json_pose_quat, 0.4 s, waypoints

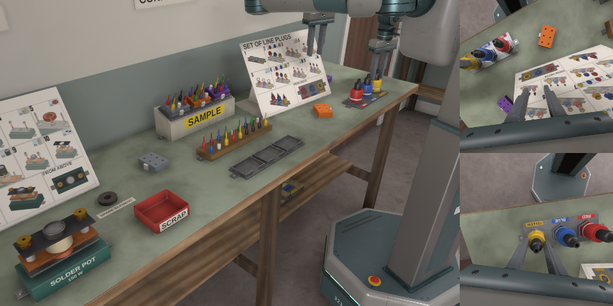R 414 -162 78, 0 0 -100, -2 100 0, 41. L 520 117 197, 0 0 -100, 0 100 0, 41. Base. Camera -701 1177 651, 75 -41 -52, -47 -88 0
{"right": {"position": [0.414, -0.162, 0.078], "rotation": [0.000, -0.010, 1.000, 0.000], "gripper": 0.041}, "left": {"position": [0.520, 0.117, 0.197], "rotation": [0.002, -0.002, 1.000, 0.000], "gripper": 0.041}, "base": [0.000, 0.000, 0.000]}

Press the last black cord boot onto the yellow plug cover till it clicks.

{"right": {"position": [0.414, -0.162, 0.100], "rotation": [-0.001, -0.010, 1.000, 0.001]}, "left": {"position": [0.519, 0.117, 0.197], "rotation": [0.002, -0.002, 1.000, 0.001]}}
